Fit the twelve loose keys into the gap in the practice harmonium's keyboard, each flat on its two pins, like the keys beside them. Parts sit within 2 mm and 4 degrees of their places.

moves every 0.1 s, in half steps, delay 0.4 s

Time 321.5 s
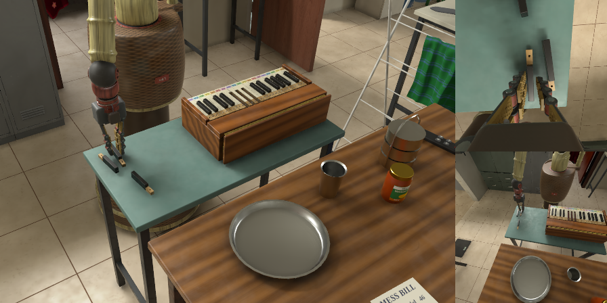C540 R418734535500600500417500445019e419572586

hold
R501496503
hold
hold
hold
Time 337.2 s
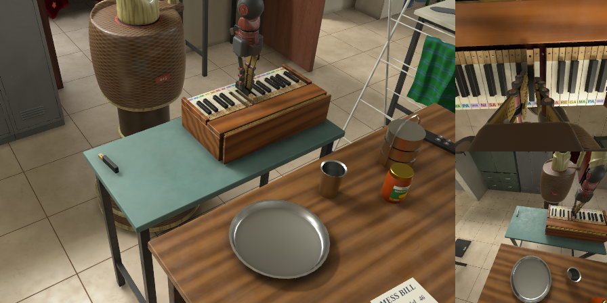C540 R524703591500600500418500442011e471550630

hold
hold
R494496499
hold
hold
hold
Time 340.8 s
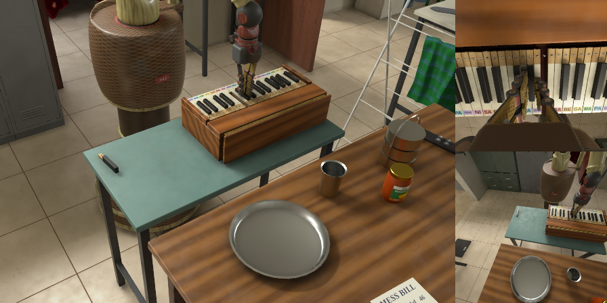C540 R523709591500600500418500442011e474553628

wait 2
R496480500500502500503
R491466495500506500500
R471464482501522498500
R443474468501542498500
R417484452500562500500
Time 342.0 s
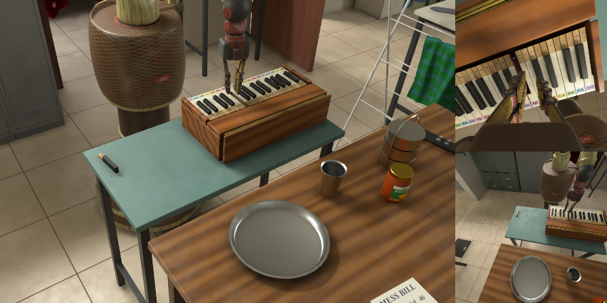C540 R510702583500600500403500475019e466548627

R393498437499582502500
R394496435499582502500
R394496435499584502500
R396498436499584502500
R396498436499582502500
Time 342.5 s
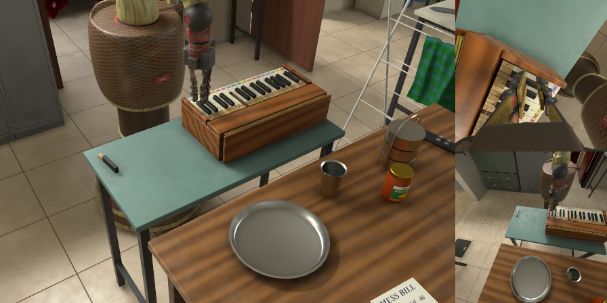C540 R482702566501600500413500549019e452547619

R393498437499582502500
R393502437498582504500
R395514438498582504500
R397544434499582502500
R396576436499582502500
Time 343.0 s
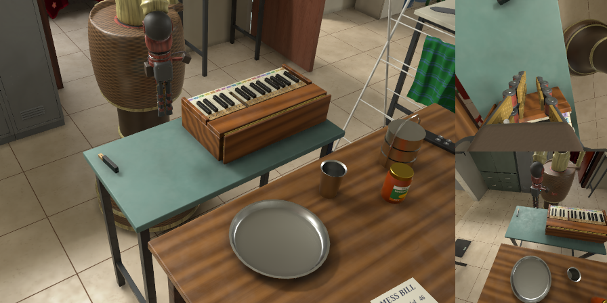C540 R455702549501600501472499596019e438548610

R399596438499580502500
R408596443496572503500
R435572461496552503500
R463542480496530503500
R486514493496514503500
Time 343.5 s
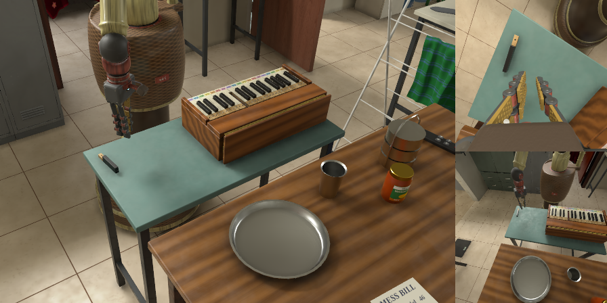C540 R427715532501600501546498589019e425558595

hold
R502498501
hold
hold
hold
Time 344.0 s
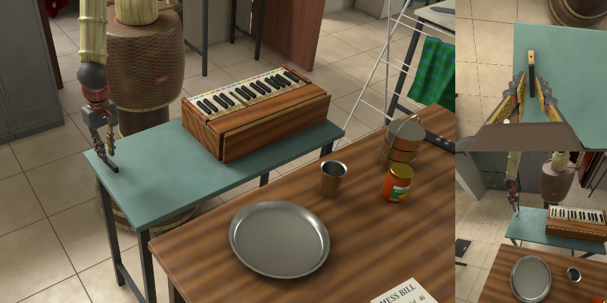C540 R414729524500600500574500568019e417572584

hold
R503494504
hold
hold
hold
R502506501
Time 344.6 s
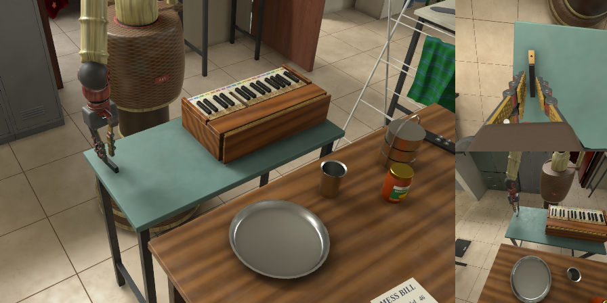C540 R414729524500600500573500568019e417572584

R504516500500502500500
R504522500
R502518501
R501510503
hold
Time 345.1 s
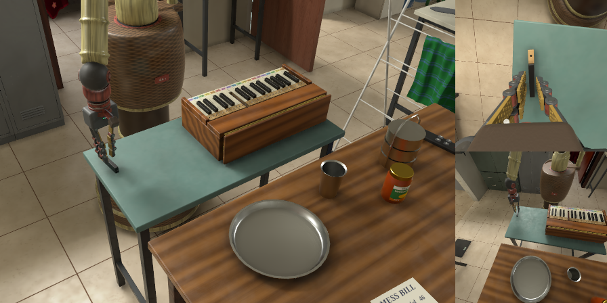C540 R415730524500600500573500568019e417573583

hold
R501496503500500500480
hold
hold
hold
hold
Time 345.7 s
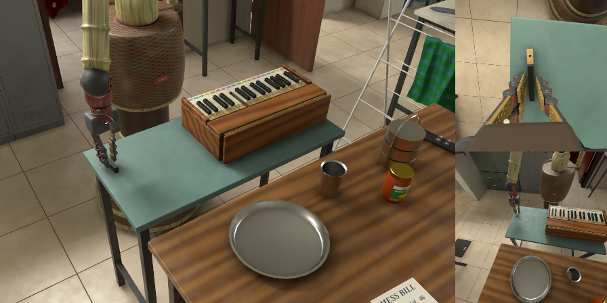C540 R415734523500600500574500567019e417576581

hold
hold
hold
hold
hold
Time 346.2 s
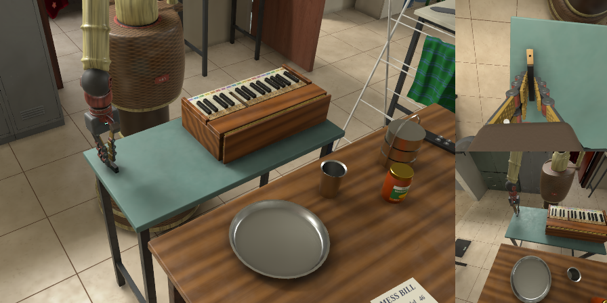C540 R415734523500600500574500567012e417576581

R501480503
R501458503500498500500
R506424505500494500500
R518398514500486500500
R547382531500462500500
R579384553502436501500
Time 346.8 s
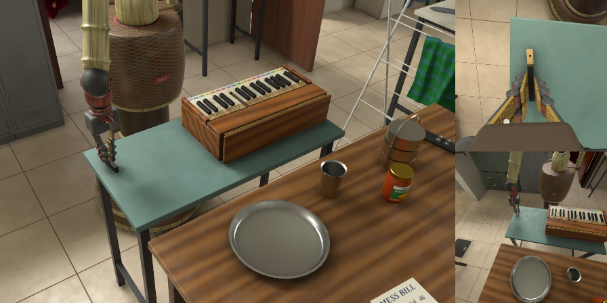C540 R415733524500600500574500567011e417575582

R599404566502418501500
R608430570503410499500
R611464572503406499500
R612486570503406499500
R611498572503406499500
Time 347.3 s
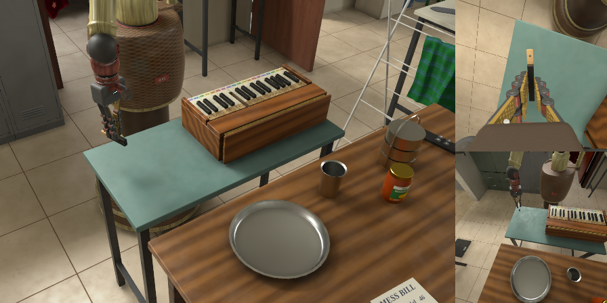C540 R425707529500600499553501585011e423556597

R611500572503406499500
R610500574503404499500
R611498572501404498500
R611498572501406498500
R611498572501406498500
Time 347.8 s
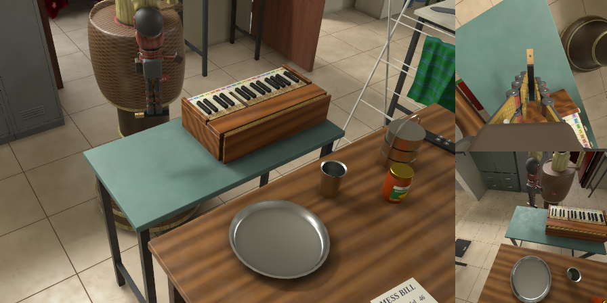C540 R454698547499600499471500596011e436546611

R611498572503406499500
R611498572503406499500
R609500571503406499500
R606500569504408497500
R594500561502418496500
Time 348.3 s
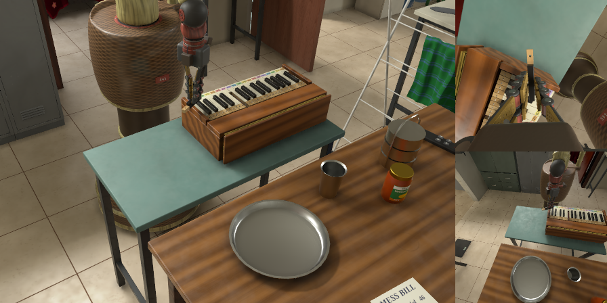C540 R483698566499600499408499540011e450545621

R575504551502434496500
R544518532501460498500
R516526513501482498500
R502520501
hold
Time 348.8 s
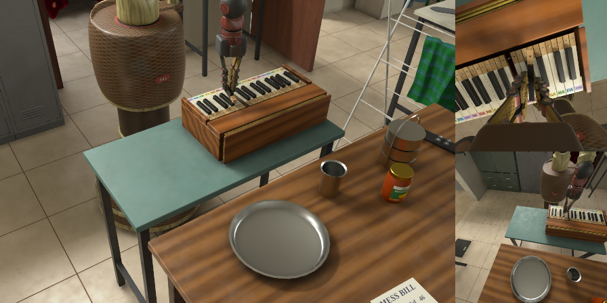C540 R512698584499600499409499459011e464546628

hold
R498496504
hold
hold
R496498500
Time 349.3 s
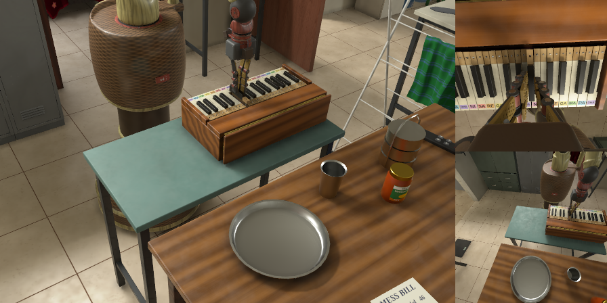C540 R518703587500600500418500443011e469549628

R494498499
hold
hold
hold
hold
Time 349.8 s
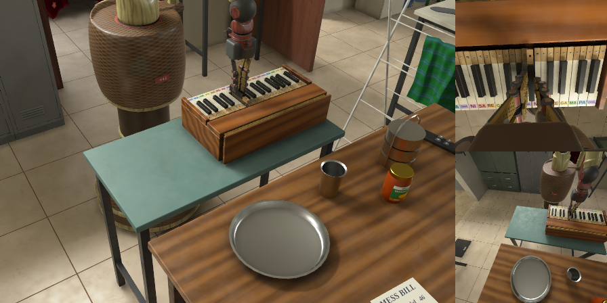C540 R518703588500600500418500443011e469549628

R498500499
R498502499
R497506501
R497506501
R497508501
R498506499
R497508501
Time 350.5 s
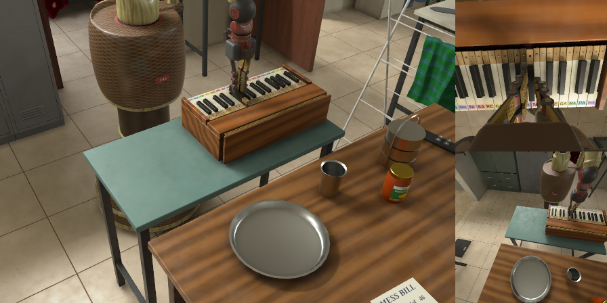C540 R518704587500600500418500443011e469550628

R497508501
R497508501
R497506501
R497506501
R497504501
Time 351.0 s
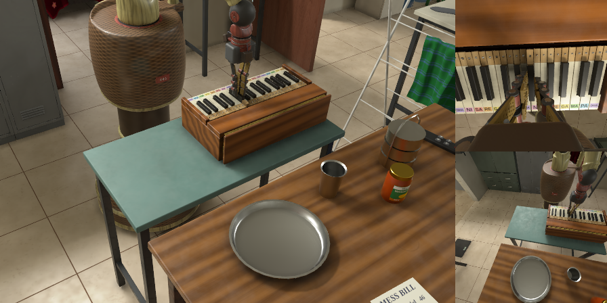C540 R518707587500600500418500443011e470551627

hold
R497496501
hold
hold
hold
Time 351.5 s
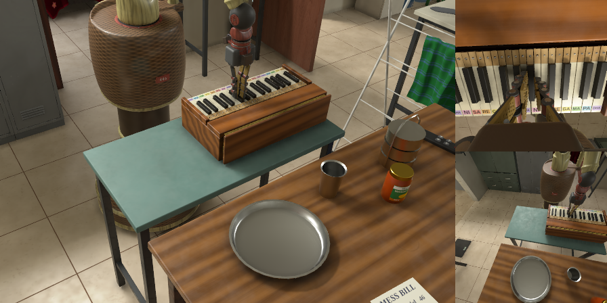C540 R518709587500600500418500443011e471553626

hold
hold
R497498501500500500510
R497498501500500500505
hold
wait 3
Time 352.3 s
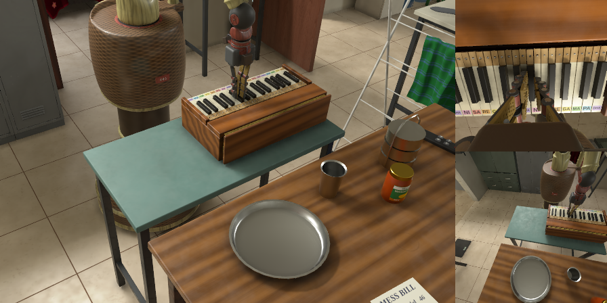C540 R518709587500600500418500443011e471553626

hold
hold
R497484501
R499472502500500500533
R502454505
R505442512500500500540
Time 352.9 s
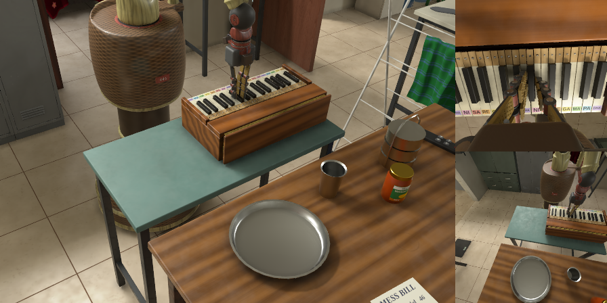C540 R518709588500600500418500443016e471553626

R513430523500500500540
R520430535500500500540
R527438543500500500540
R529450547502500501540
R524464540502500501540
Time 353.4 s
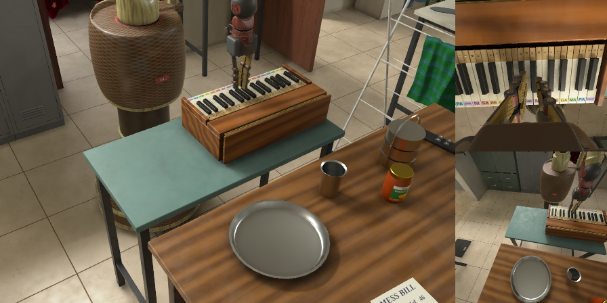C540 R519699589500600500418500443017e468548630

R517476527503500499540
R506488514503500499540
R500494504500500500540
R497498501500500500540
R497498501501500498533
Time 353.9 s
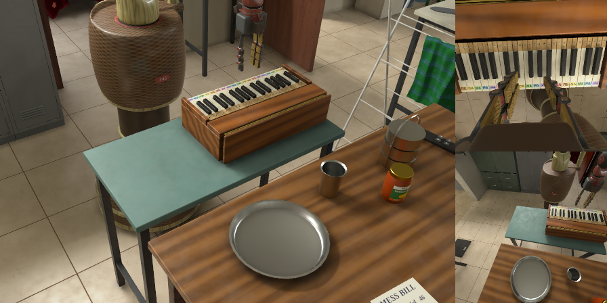C540 R526686600500600499418499443055e464541640

hold
hold
hold
hold
hold
